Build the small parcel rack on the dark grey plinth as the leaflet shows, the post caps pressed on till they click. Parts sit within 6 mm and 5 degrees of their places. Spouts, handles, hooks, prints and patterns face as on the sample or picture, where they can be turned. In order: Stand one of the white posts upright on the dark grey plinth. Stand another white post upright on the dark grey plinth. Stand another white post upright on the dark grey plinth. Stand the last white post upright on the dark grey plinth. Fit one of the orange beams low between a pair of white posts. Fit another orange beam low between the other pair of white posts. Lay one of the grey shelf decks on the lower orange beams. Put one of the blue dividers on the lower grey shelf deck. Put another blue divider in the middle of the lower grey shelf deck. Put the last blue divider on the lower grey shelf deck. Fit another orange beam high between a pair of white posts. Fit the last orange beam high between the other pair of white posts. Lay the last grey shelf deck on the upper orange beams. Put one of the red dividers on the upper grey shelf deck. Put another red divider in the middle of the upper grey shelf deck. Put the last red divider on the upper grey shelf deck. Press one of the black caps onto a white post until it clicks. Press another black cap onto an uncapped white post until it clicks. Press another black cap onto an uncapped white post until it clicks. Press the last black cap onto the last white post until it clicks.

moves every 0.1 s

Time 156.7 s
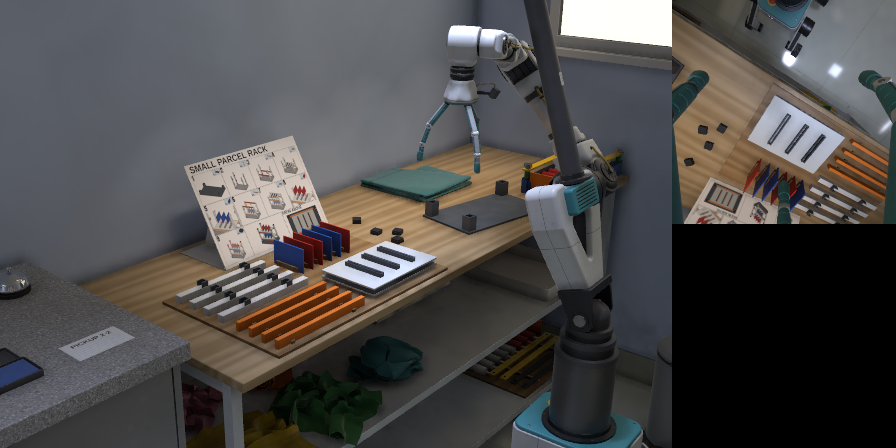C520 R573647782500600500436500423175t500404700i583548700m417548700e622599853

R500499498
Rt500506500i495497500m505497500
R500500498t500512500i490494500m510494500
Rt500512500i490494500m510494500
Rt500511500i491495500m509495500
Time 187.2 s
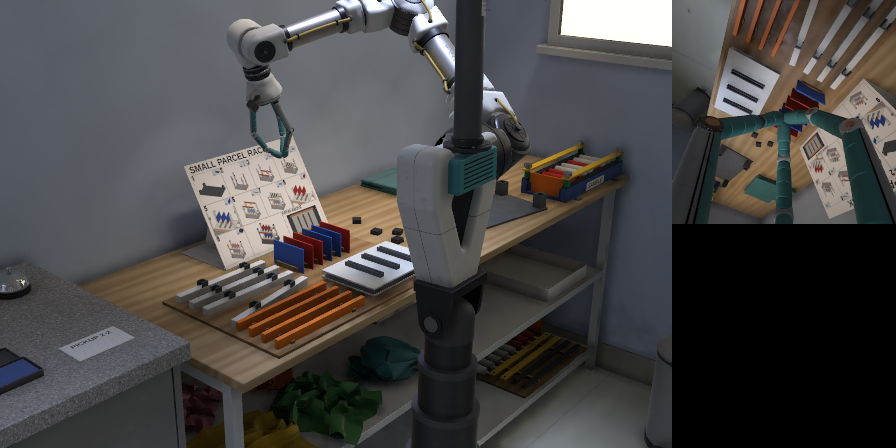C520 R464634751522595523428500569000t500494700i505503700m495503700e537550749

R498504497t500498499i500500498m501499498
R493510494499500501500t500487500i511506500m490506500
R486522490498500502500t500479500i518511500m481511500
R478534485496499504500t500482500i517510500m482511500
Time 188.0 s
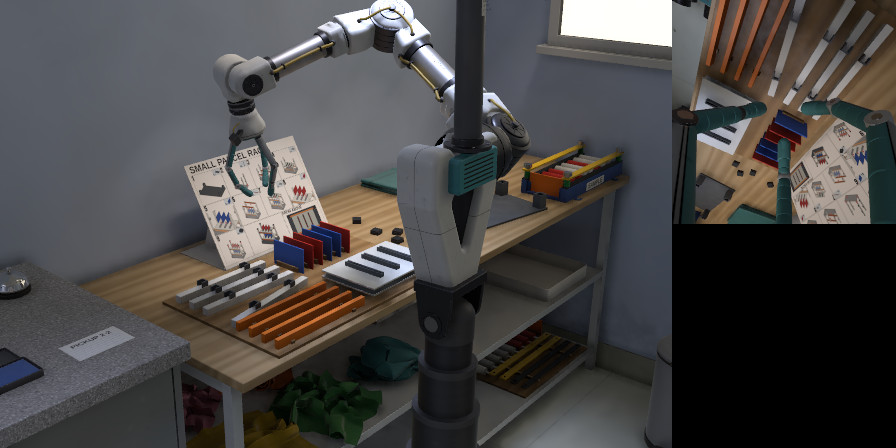C520 R450656742516597516427500568045t500471699i525514699m475514699e527559750

R468555479495499506500e472533501
R468556479495499506500e473535500
R468557479495499506500e473537499
R469557479494499506500e473539498
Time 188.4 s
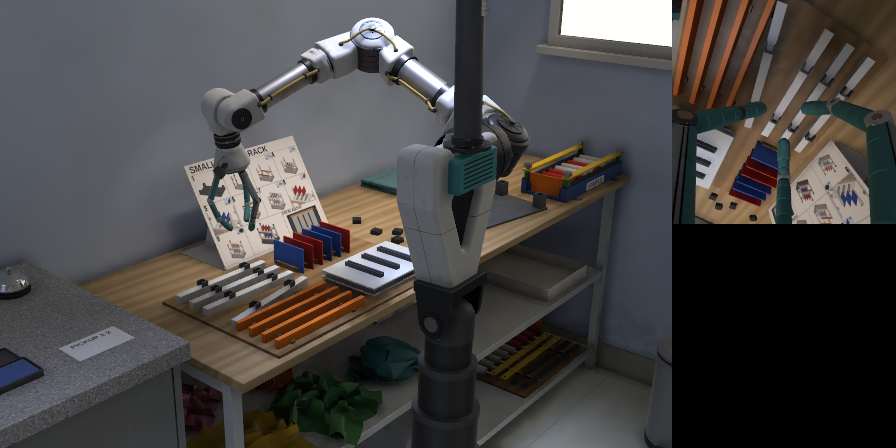C520 R439675735510599510426500568045t500471699i525514699m475514699e517570749

R469557480494499505500e474540496
R470557481495499505500
R470558481495499505500
R472559481495499506500
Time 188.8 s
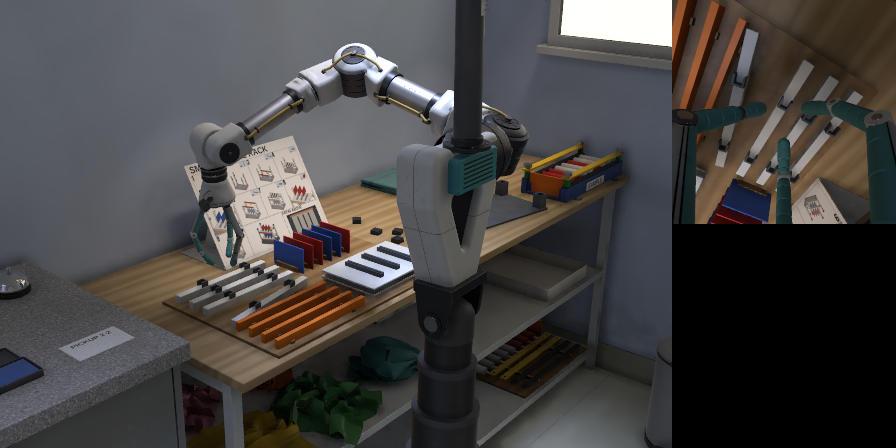C520 R428695729505600504426501567045t500471699i525514699m475514699e508584747

R475558483496499505500e479544490
R479554486497500504500
R486544490498500503500
R493531494
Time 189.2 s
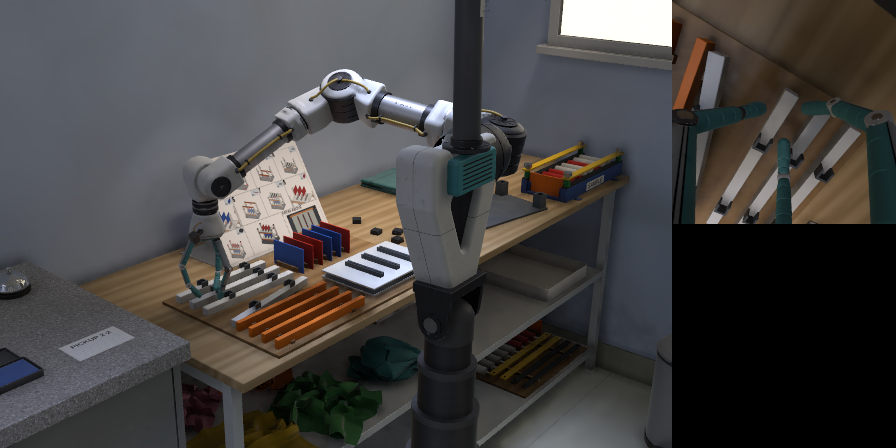C520 R421712724501600500425501567045t500471699i525514699m475514699e501598744

R498518498
hold
hold
hold
hold
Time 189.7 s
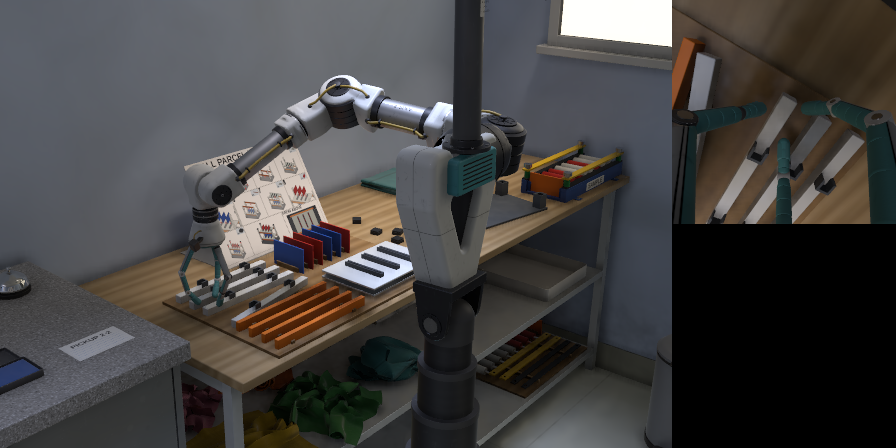C520 R421717724500600500425500567045t500471699i525514699m475514699e501602744

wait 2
R501500499
R500502499
R500504499
R500505499
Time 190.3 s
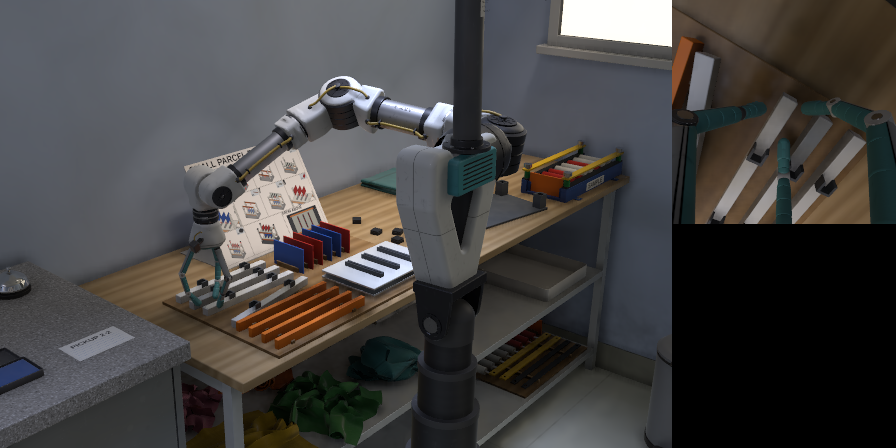C520 R421718724500600500425500567045t500471699i525514699m475514699e500602744

R500505498
R500505498
R500505498
R500505499
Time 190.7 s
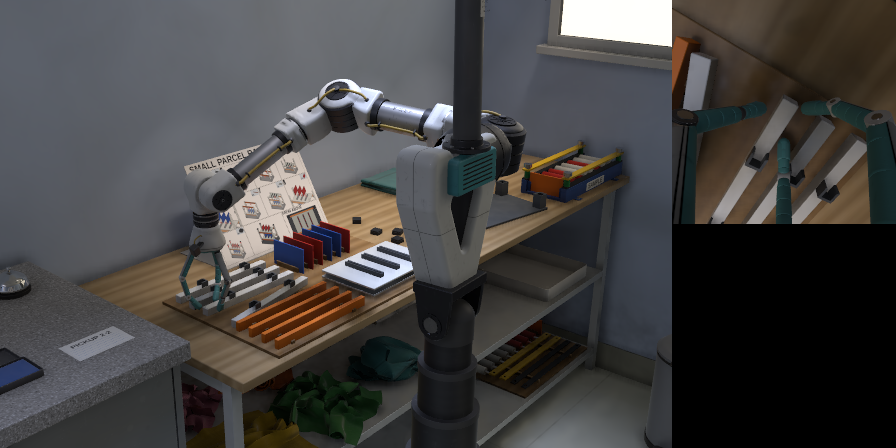C520 R421720724500600500425500567045t500471699i525514699m475514699e500604744

R500505499
R500505499
R500505499
R500505499
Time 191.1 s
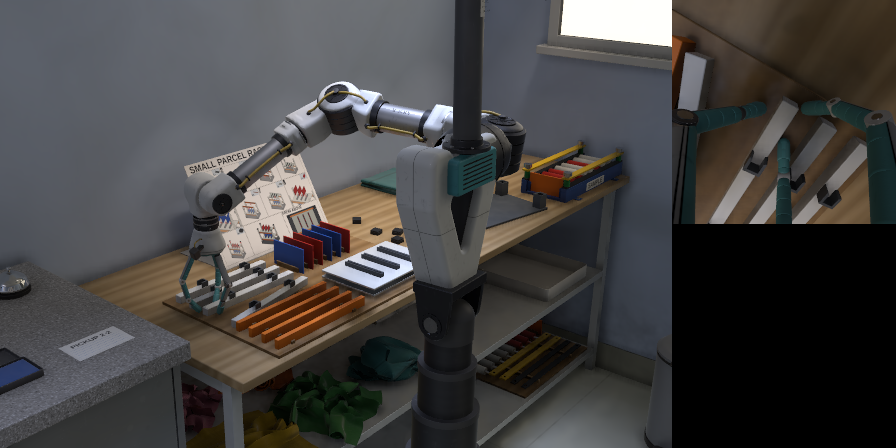C520 R420722724500600500425500567045t500471699i525514699m475514699e500605743

R501504499
R501503498
R501502498
Re498501497
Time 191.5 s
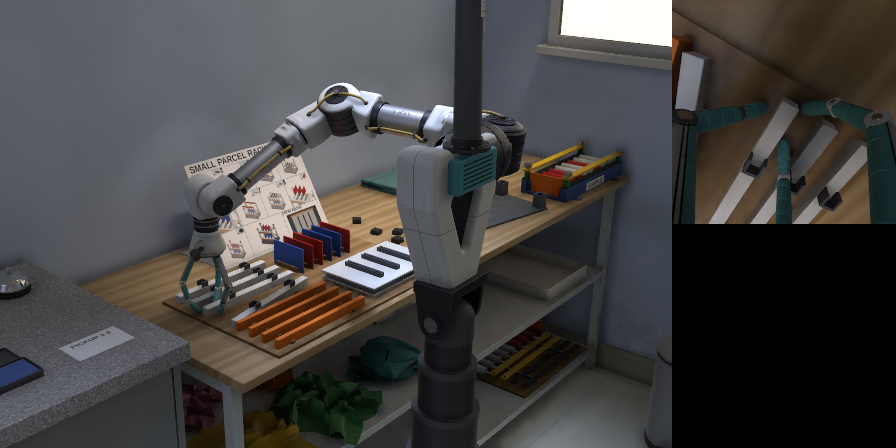C520 R420722724500600500425500567045t500471699i525514699m475514699e500606743

R500499499e499502499
Ri500500501e499504500
hold
Rm500501501
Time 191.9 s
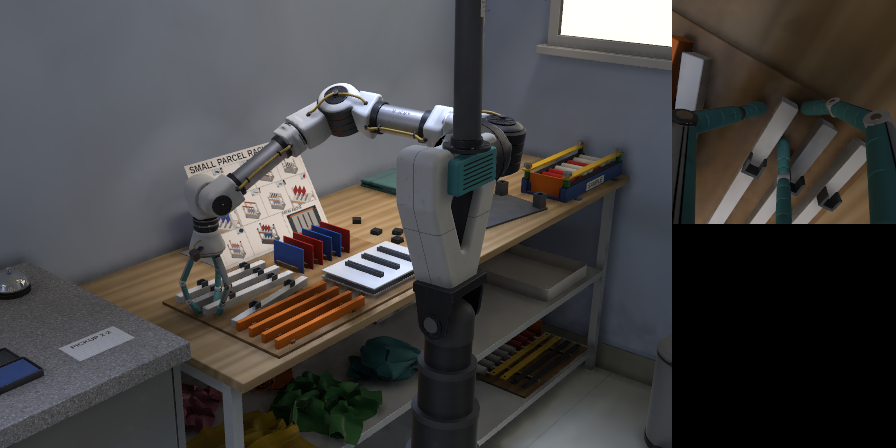C520 R420722724500600500425500567045t500471699i525514699m475514699e500606743

Ri500501500
hold
R501500498t500504500i496498500m504498500
Rm505497500
Rt500504500i496497500
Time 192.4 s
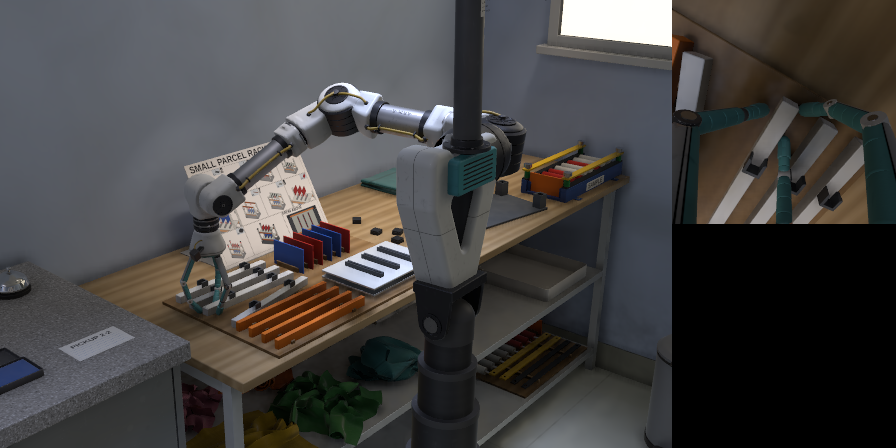C520 R421722724500600500425500567038t500475699i522513700m478513700e500606743

Rt500504500i496497500m505497500
Rt500504500i496497500m504497500
Rt500504500i496498500m505497500
Rt500504500i495498500m504497500
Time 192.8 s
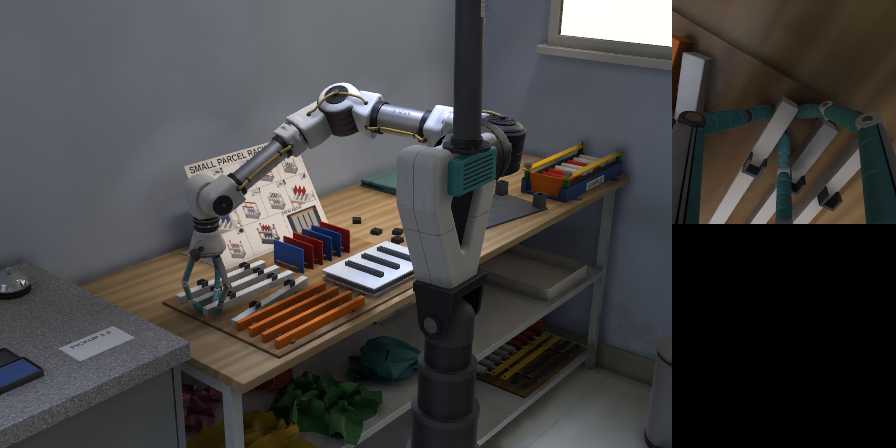C520 R421722724500600500425500567028t500479699i518510700m482510700e500606743

Rt500499500i495498500m505497500
Rt500499500i495497500m501500500
Ri495496500
Rt500511497i489493496m512493496
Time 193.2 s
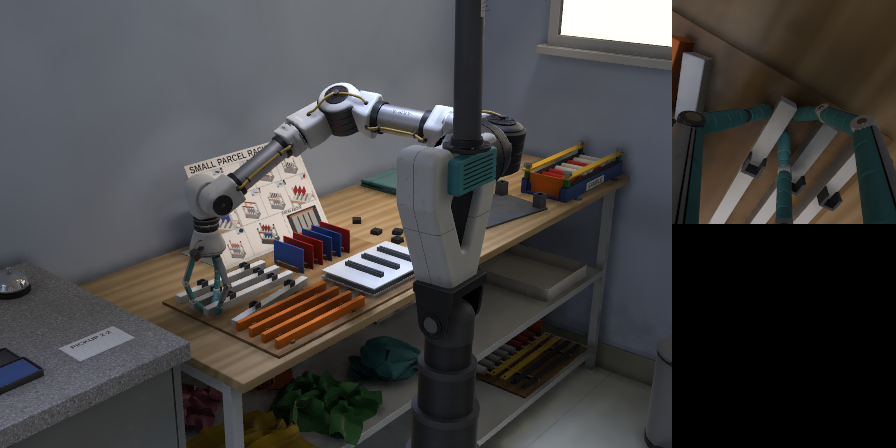C520 R420722724500600500425500567024t500478700i513508700m484510700e500606743

Rt500523492i475485488m527484488
Rt500534486i465478479m537478480
Rt500534486i473477483m527478484
Rt500535486i474475484m524476485
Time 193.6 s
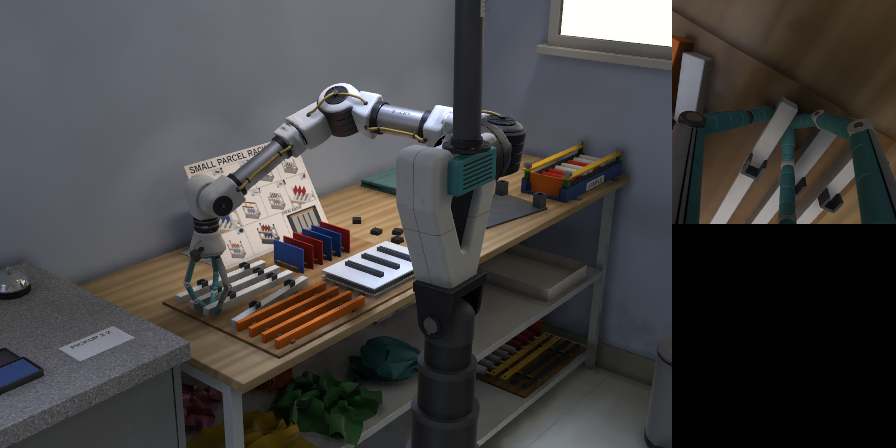C520 R421723724500600500425500567012t500481698i504508696m496508696e500606743

Rt500532488m524475485
Rt500532487i475473483m523475485
hold
R500499499t500533487i477473483m522474485
hold
R500500499
Ri478472484m521474486
hold
R500501498i479472484m519474486
hold
Rt500534486i480472484m518473486
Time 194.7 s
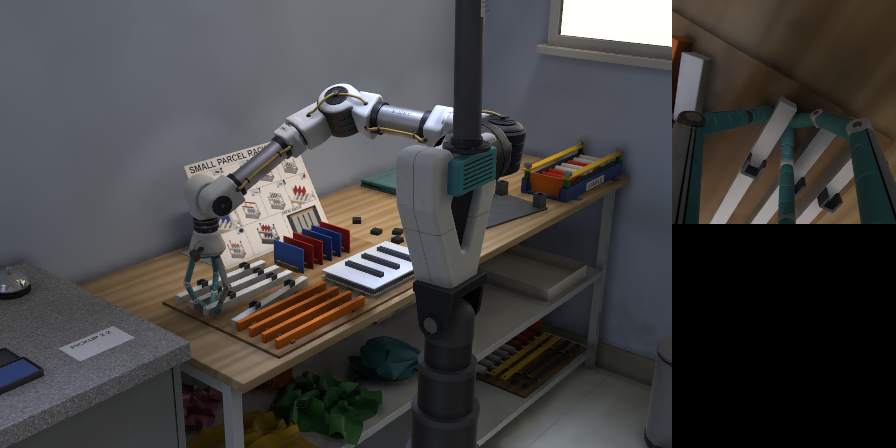C520 R420723724500600500425500567011t500480698i504507697m496507696e500606743

hold
Ri481471485m517473487
R501501498
Ri482471485m516473487
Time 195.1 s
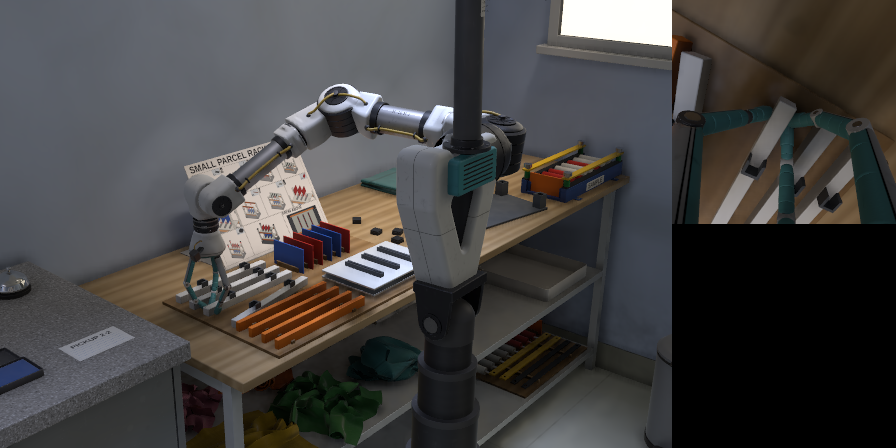C520 R420723724500600500425500567011t500480698i504506697m496507696e500607743

Rm515473488
hold
Rt500535486i483471486m514472488
R501496498
R502489499i484470486m512472489
R503473501
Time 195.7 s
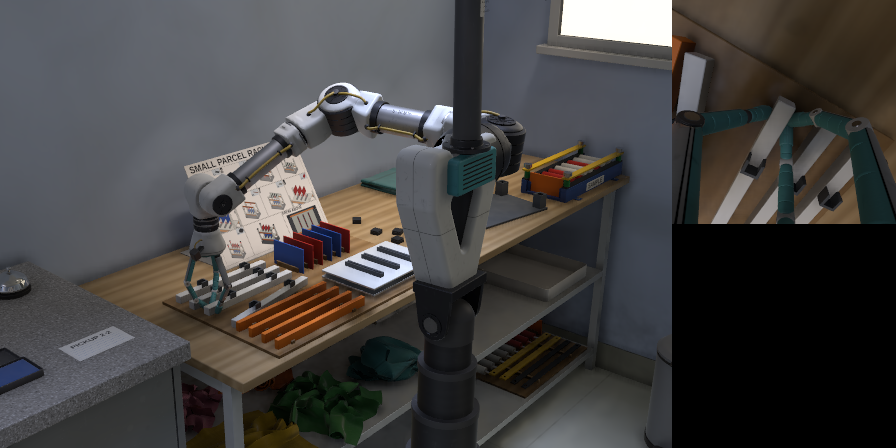C520 R421721724500600500425500566010t500479698i504505697m496506697e500606744

R504457503i485471487m511472489
R506445505501501499500e510466506
R508438508502501498500e511461504
R510437509503500497500
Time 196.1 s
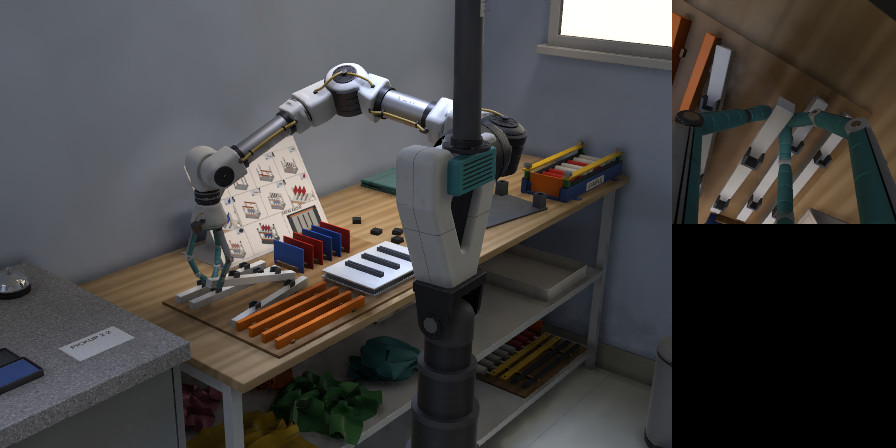C520 R422706726500600501426500567010t500478698i504505697m495505697e504595746

R512441511504500496500
R512453510504500496500
R509466508504500496500i487472488
R505481504
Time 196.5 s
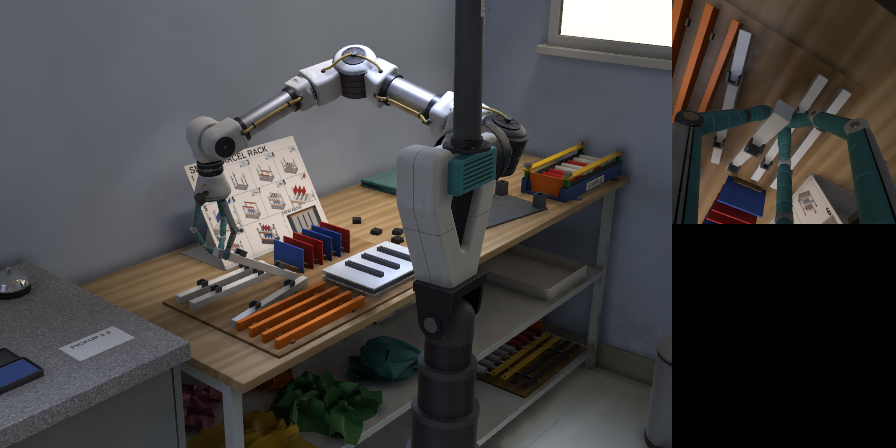C520 R426689731504600505426500567010t500478698i503504696m494504697e508585748

R502490501
hold
R501498499
Rt500538485i489473489
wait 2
